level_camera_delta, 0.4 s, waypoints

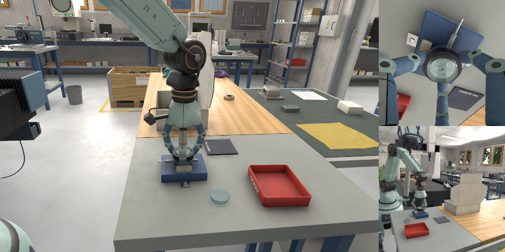R -9 316 522, 0 100 0, 1 0 100, 50, tips 0 -33 146, 29 17 146, -28 17 146. Base. Camera 376, 1 41 91, 100 -2 0

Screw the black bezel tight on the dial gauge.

R500500500500603500485t500530486i463479478m536478478 B500500500
